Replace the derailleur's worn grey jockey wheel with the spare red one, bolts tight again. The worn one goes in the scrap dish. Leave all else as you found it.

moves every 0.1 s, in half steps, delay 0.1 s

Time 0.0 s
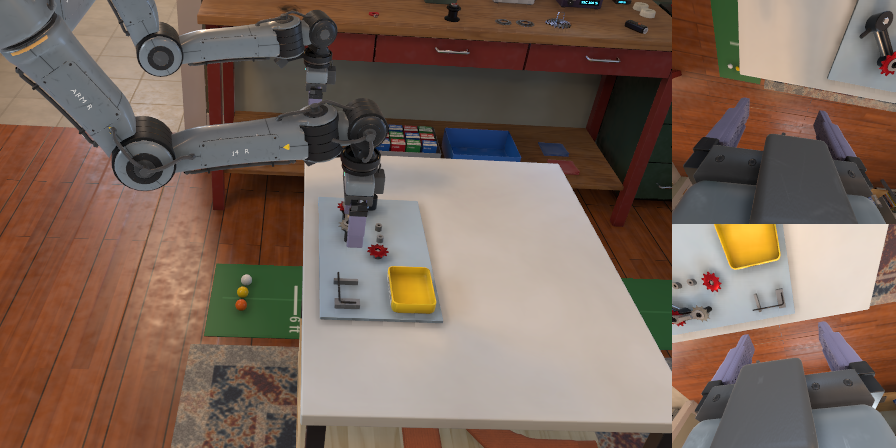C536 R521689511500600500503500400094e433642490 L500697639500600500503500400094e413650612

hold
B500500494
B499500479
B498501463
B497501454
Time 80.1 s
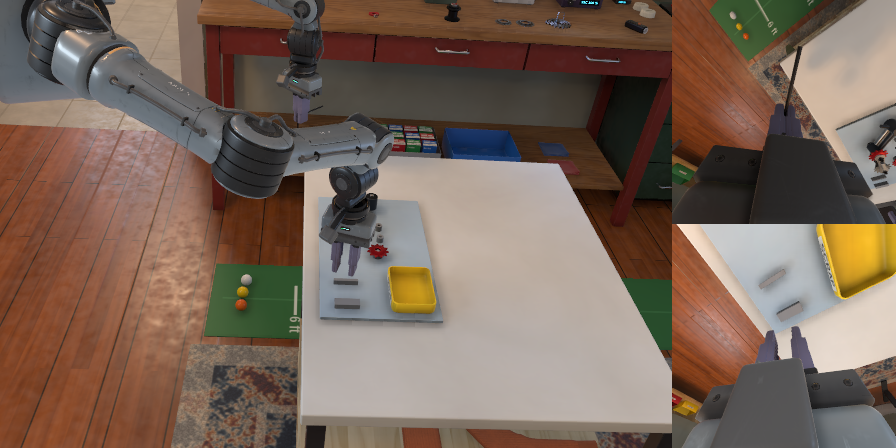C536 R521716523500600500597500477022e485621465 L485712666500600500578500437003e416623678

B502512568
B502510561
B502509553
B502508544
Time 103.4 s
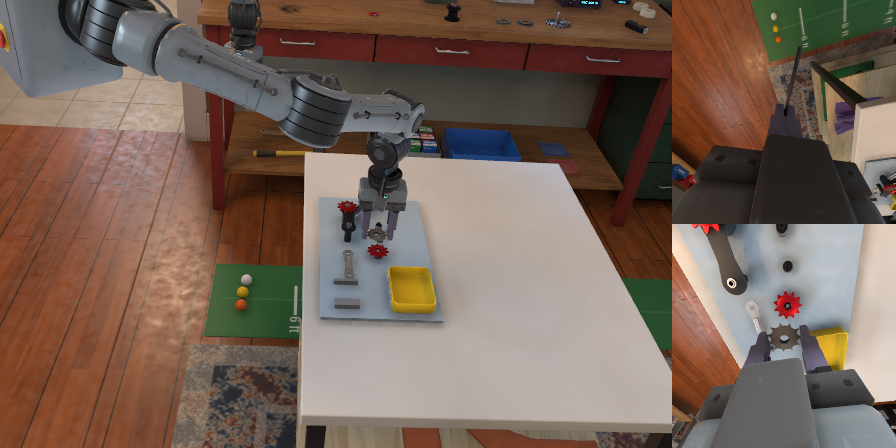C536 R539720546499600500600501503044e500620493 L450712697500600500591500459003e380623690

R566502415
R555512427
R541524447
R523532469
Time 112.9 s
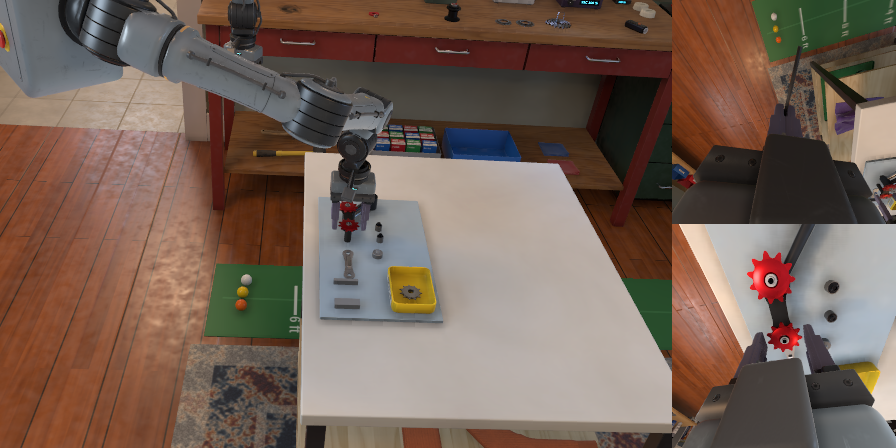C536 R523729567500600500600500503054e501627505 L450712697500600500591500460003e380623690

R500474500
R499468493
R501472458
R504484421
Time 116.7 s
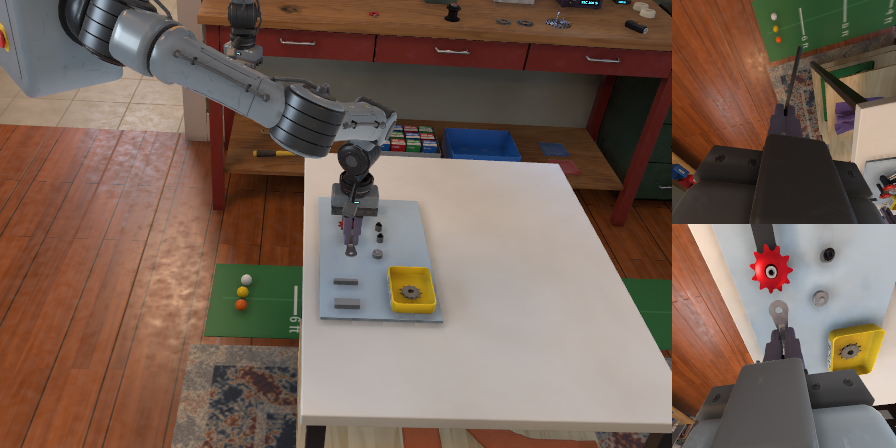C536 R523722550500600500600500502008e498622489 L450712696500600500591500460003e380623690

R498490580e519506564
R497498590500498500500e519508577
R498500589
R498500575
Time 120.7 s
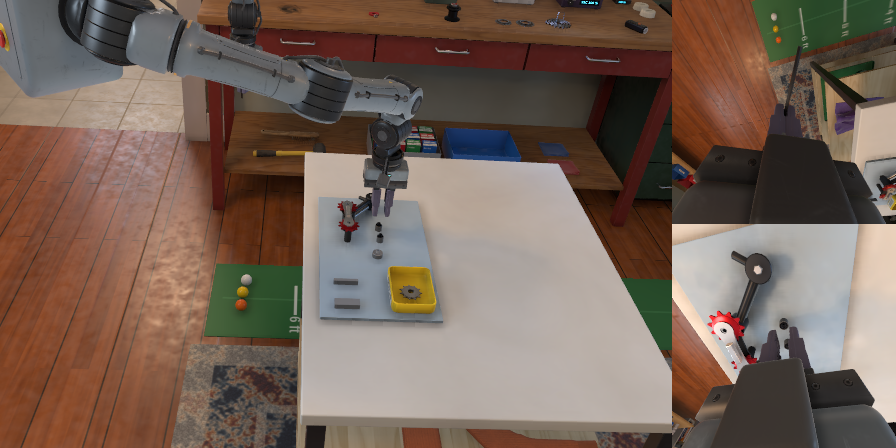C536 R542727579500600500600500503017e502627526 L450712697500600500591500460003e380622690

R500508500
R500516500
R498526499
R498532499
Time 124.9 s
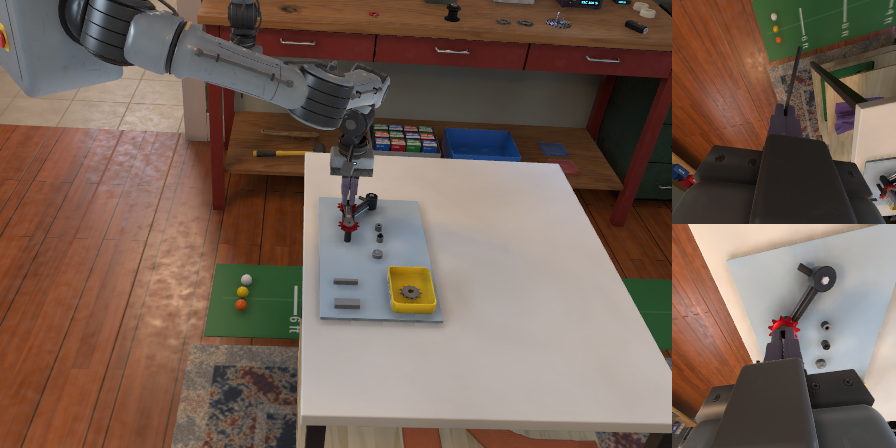C536 R522724585500600500600500503006e502627521 L450712697500600500591500460003e380622690

hold
R499500502500500500511
hold
hold
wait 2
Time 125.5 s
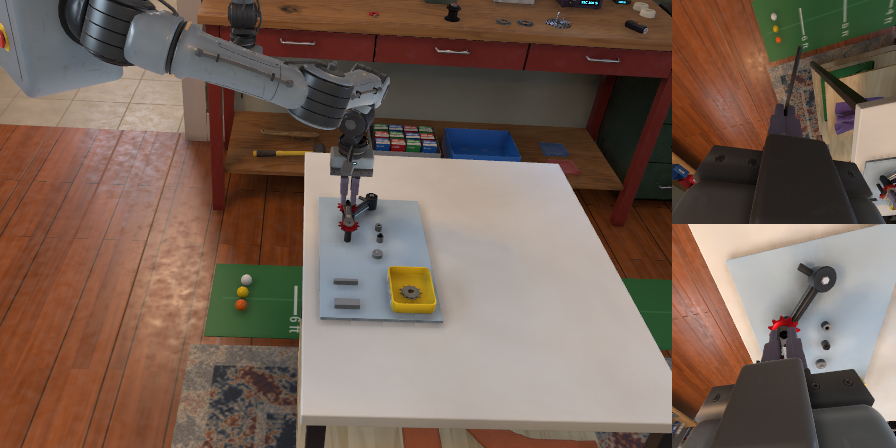C536 R522724585500600500600500503017e502627521 L450712697500600500591500460003e380622690

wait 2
R501492498
R500486500
R500482500
R509482491
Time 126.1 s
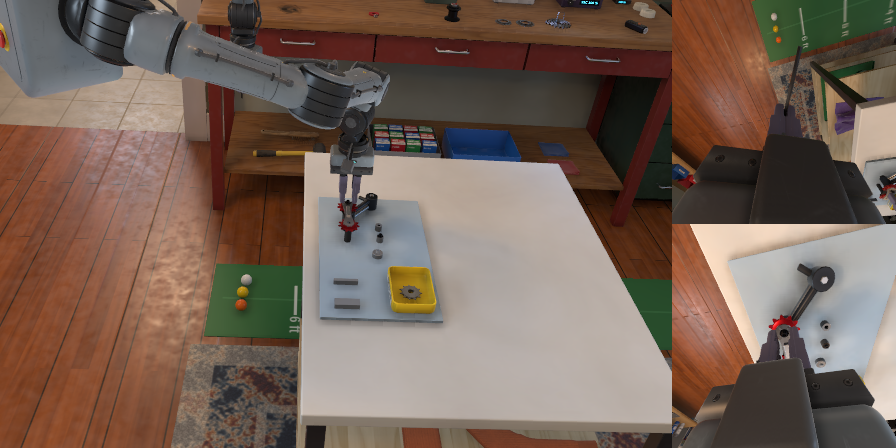C536 R522723585500600500600500503017e502627521 L450712697500600500591500460003e380622690

R559490451
R604502410
R595516414
R558526449
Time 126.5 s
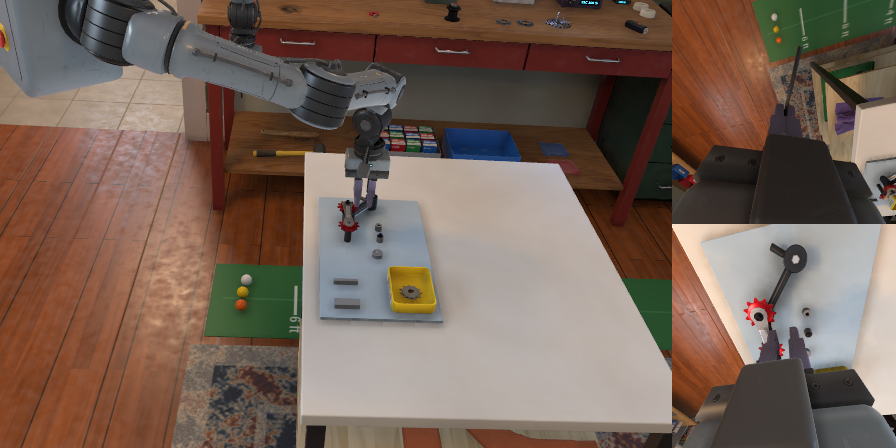C536 R534721576500600500600500503017e503624515 L450712697500600500591500460003e380622690

R523530482
R507526495500500500500
hold
R500504500
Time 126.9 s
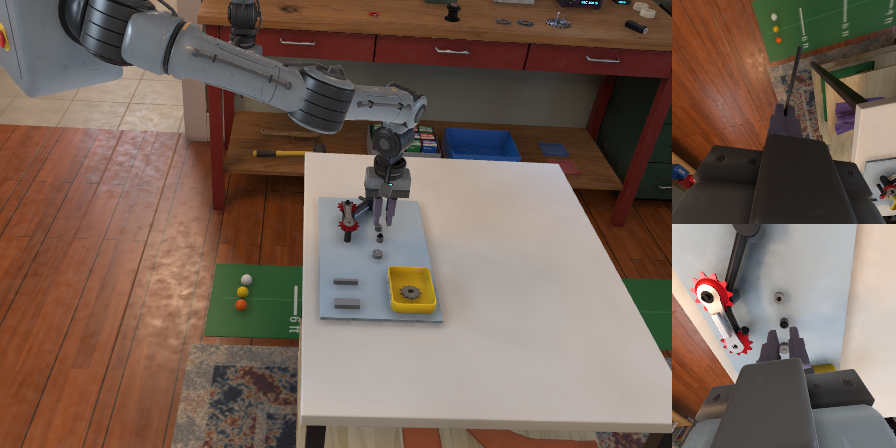C536 R542727568500600500600500503017e502626515 L450712697500600500591500460003e380622690

R499500502
hold
R500502500
R500508500
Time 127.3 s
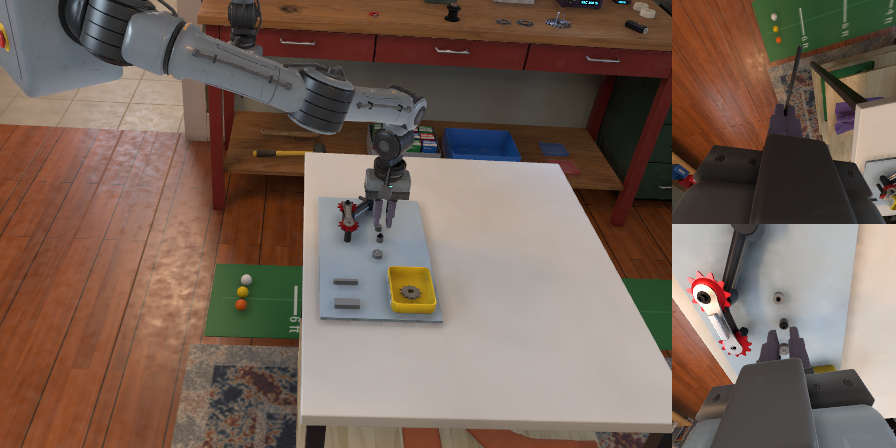C536 R542727568500600500600500503017e502627516 L450712697500600500591500460003e380622690

R499514502
R497524501
R499532502e497508514
R500528500
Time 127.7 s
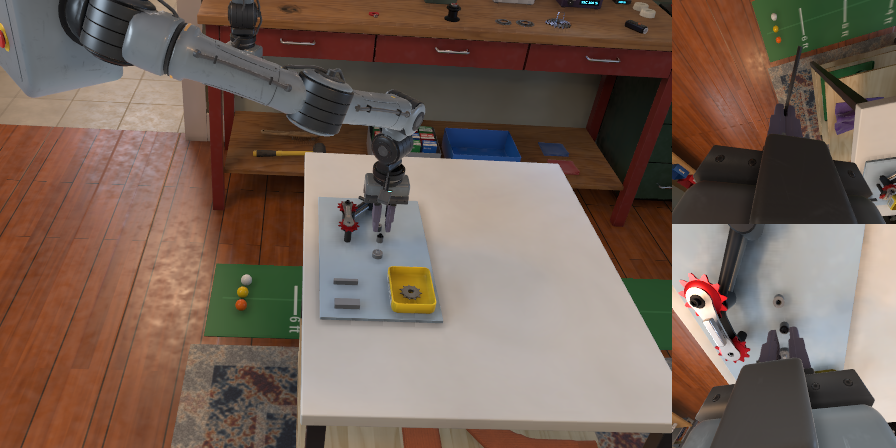C536 R542732568500600500600500503017e502628518 L450712697500600500591500460003e380622690

R502516501
R501508498
hold
hold
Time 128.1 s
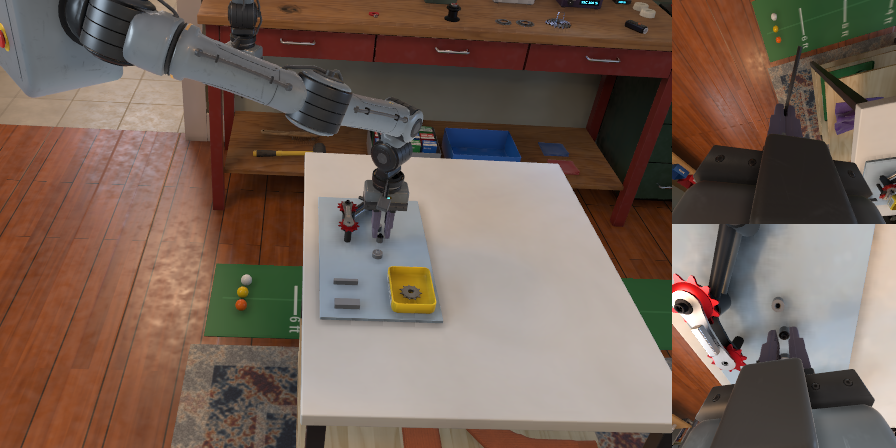C536 R542735569500600500600500503017e501629519 L450712697500600500591500460003e380622690

R500500500
R500500500500500500483
hold
hold
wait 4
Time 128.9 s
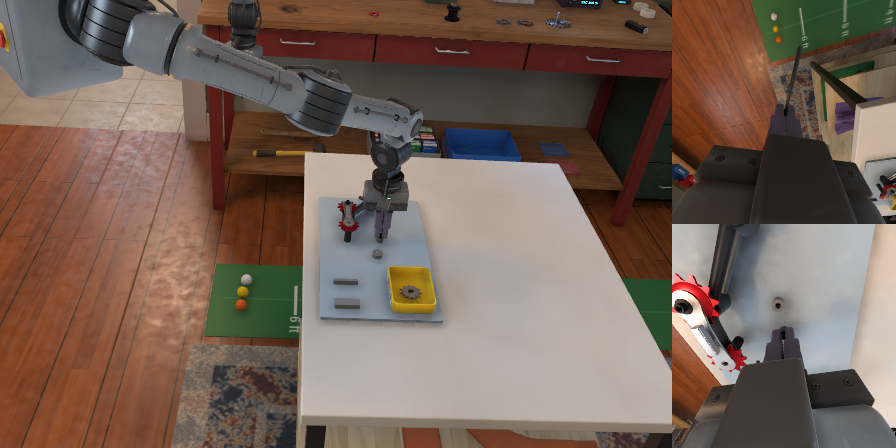C536 R542734569500600500600500503007e501629519 L450712697500600500591500460003e380622690

R500492500
R500482500
R500464500
R500452500
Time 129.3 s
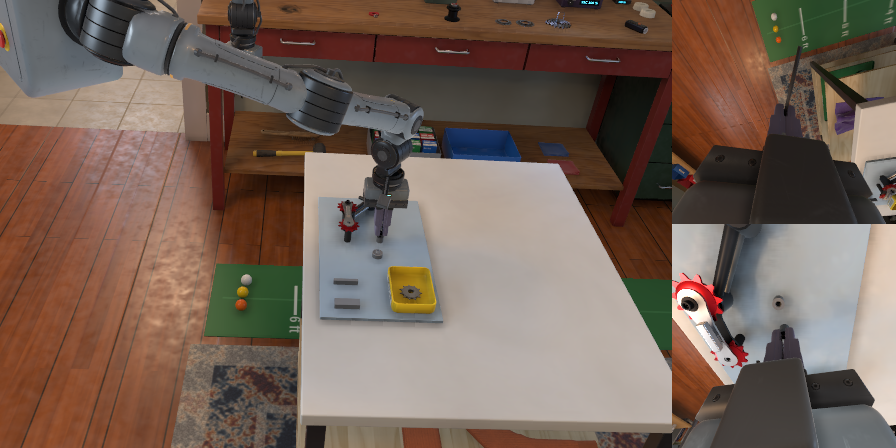C536 R542732569500600500600500503006e502628518 L450712697500600500591500460003e380622690

R496446500
R485452499
R463464497
R444476496
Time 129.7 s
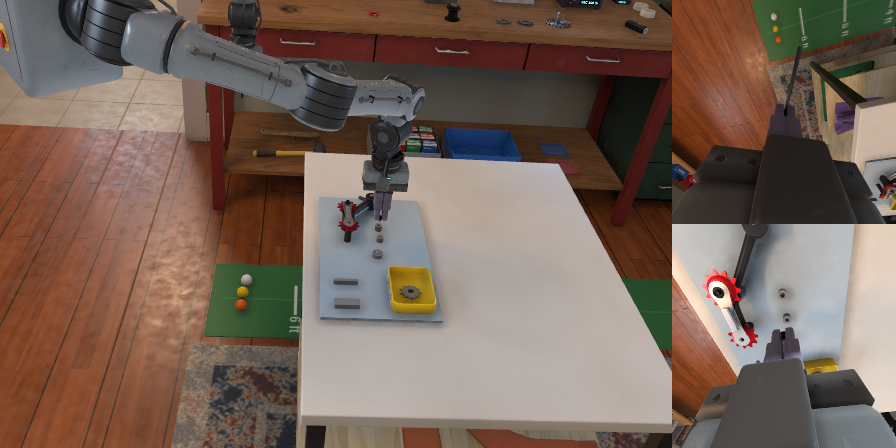C536 R538720568500600500600500503006e503623511 L450712697500600500591500460003e380622690

R434490493
R433498495
R448500496
R470502498
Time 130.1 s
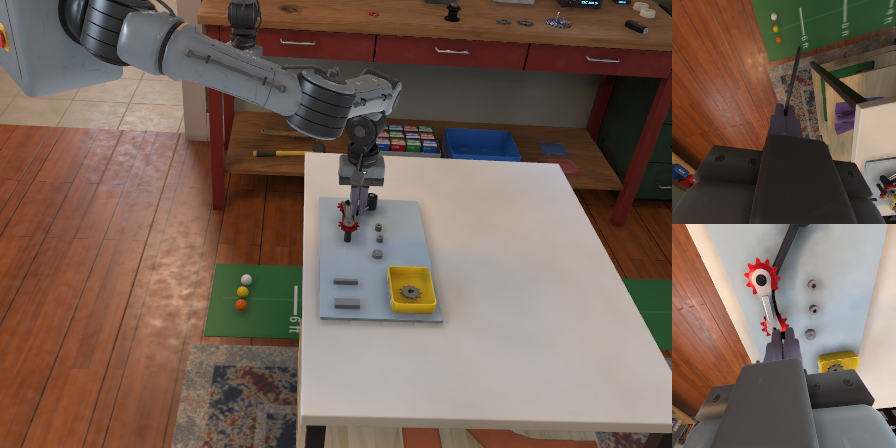C536 R524719567500600500600500503006e502623503 L450712697500600500591500460003e380622690

R489502499
R497500501
hold
hold
R501506498
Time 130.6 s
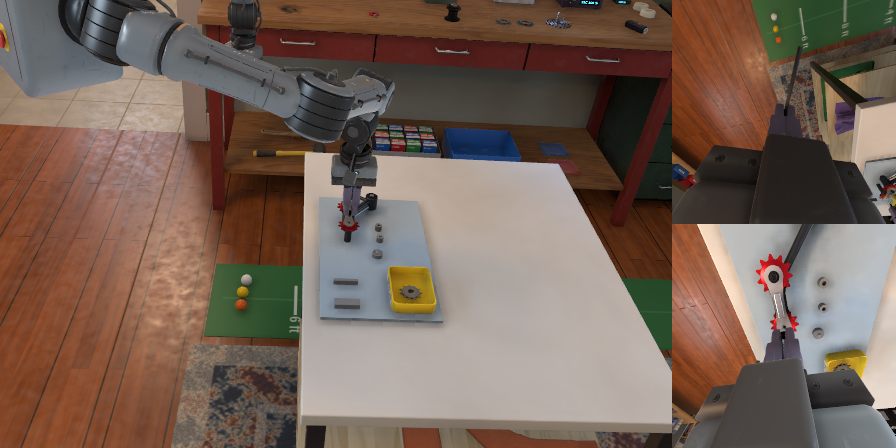C536 R523719567500600500600500503006e502623503 L450712697500600500591500460003e380622690

R501514498
R499520497
R498522499
R500518500
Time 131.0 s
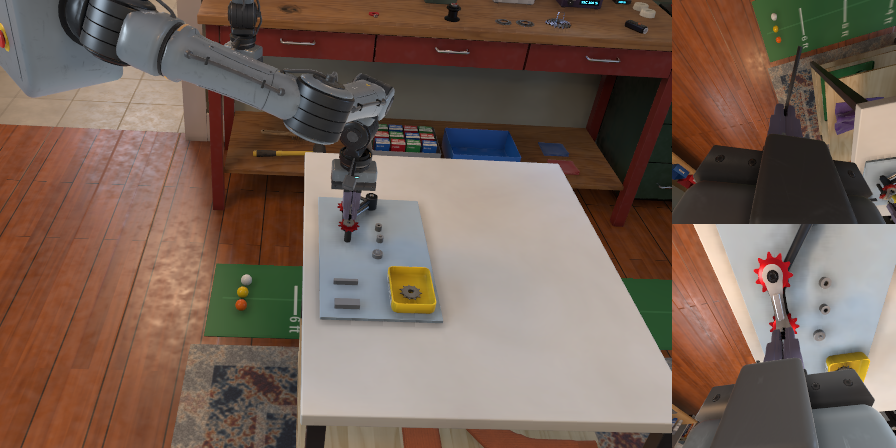C536 R523722567500600500600500503006e502624503 L450712697500600500591500460003e380622690

R500512500
R500506500
hold
hold
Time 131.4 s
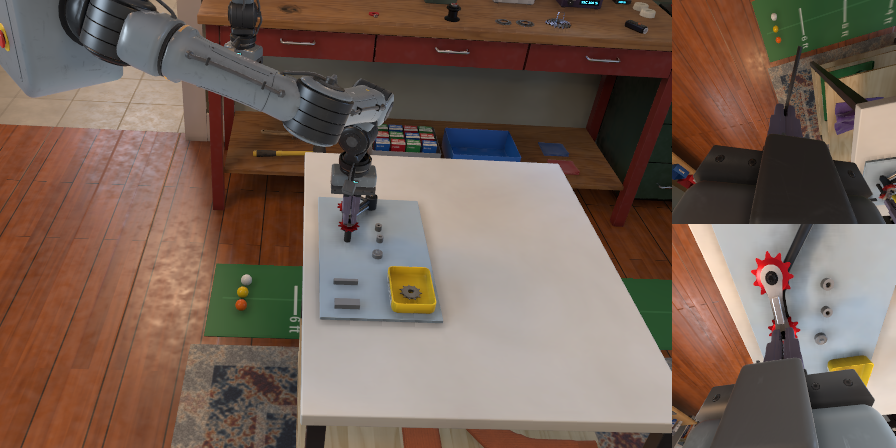C536 R523724567500600500600500503006e501626504 L450712697500600500591500460003e380622690

R500500500500500500519
hold
hold
hold
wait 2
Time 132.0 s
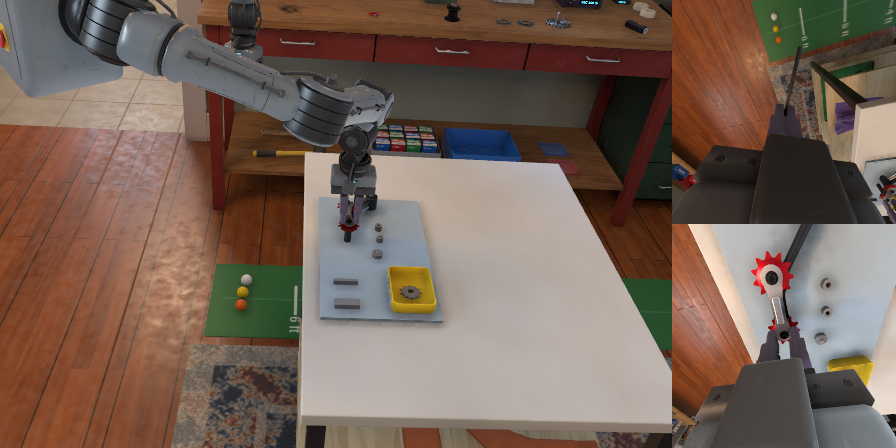C536 R523724567500600500600500503025e501626504 L450712697500600500591500460003e380622690

R500498500
R500486500
R500472500
R501464498
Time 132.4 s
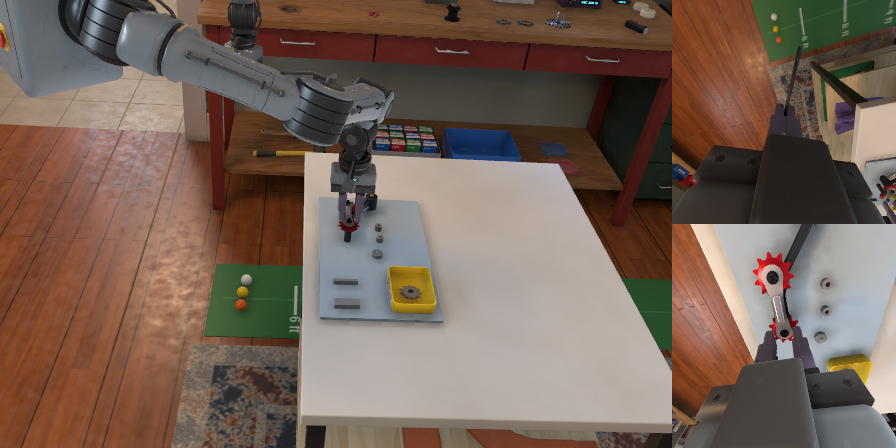C536 R523722567500600500600500503025e501625503 L450712697500600500591500460003e380622690

R501468498e505482496
R500482500e504484500
R499494502e502494501
hold
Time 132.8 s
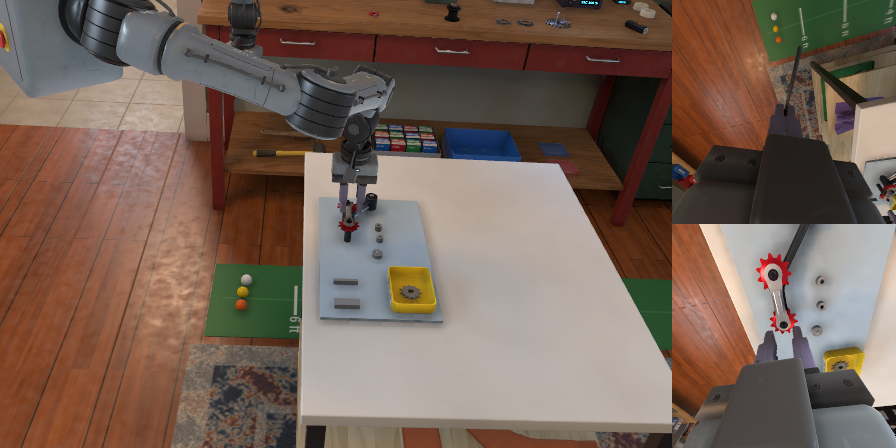C536 R523717567500600500600500503025e502622502 L450712697500600500591500460003e380623690

R500500500
B500500499
B500499494
B499497484
B499495473
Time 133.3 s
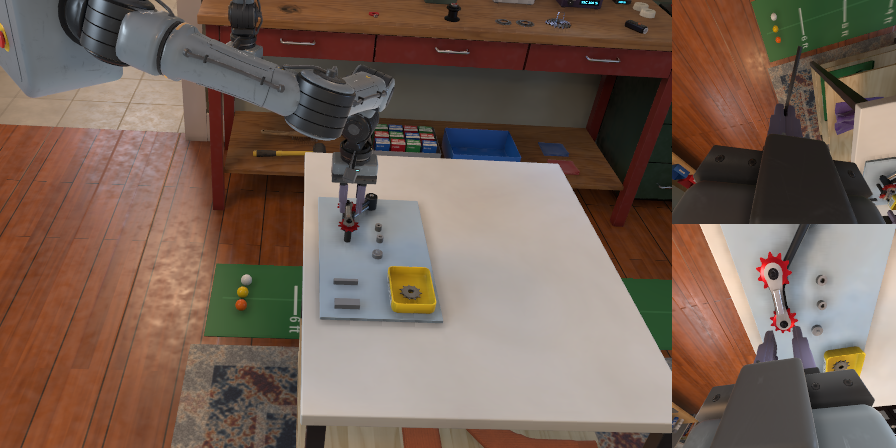C536 R523717565500600500600500502025e501622499 L451712696500600500591500458003e383623690

B498493462
B498492452
B498491443
B497489435
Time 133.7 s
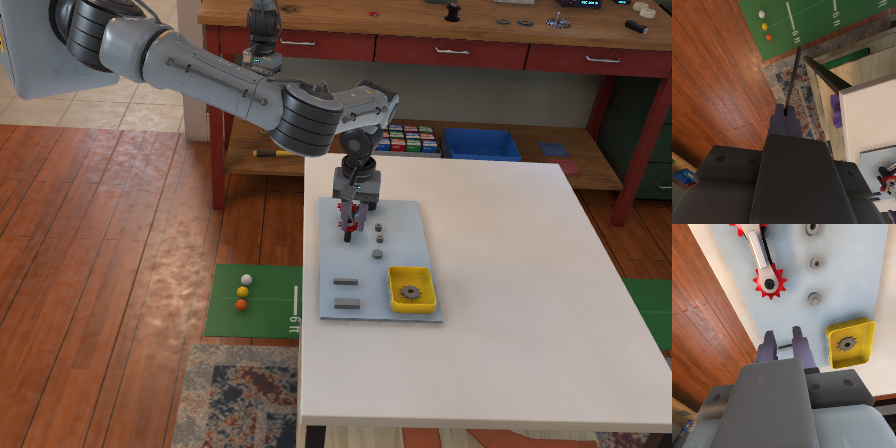C536 R524717547500600500600500491025e496622485 L466712684500600500586500449003e397623686

B496488430
B496488426
B495487423
B496487422
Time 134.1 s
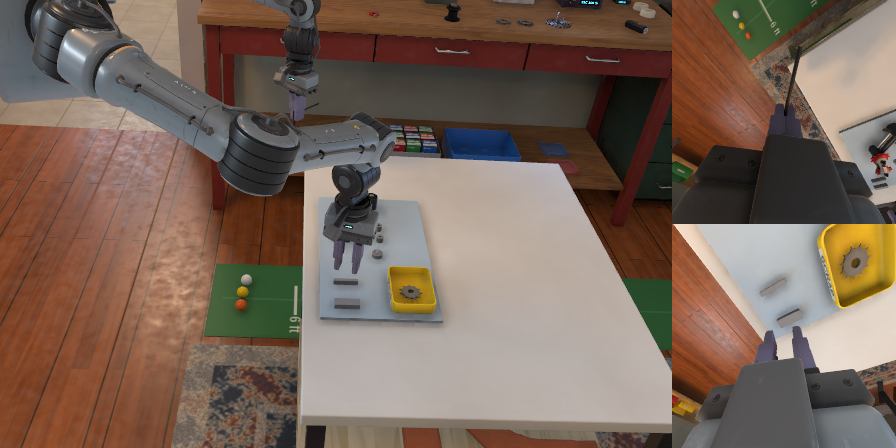C536 R519717511500600500596500471025e479622457 L492712657500600500574500432003e424623674

B496487424
B496488427
B497488431
B498489437
